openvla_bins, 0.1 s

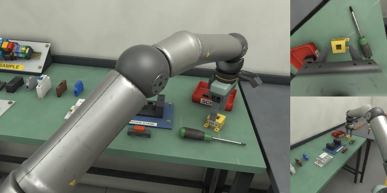R 238 49 837, -4 84 54, -58 42 -70, 68. Camera 535, 4 -84 -54

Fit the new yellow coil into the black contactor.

128 134 132 128 128 128 157
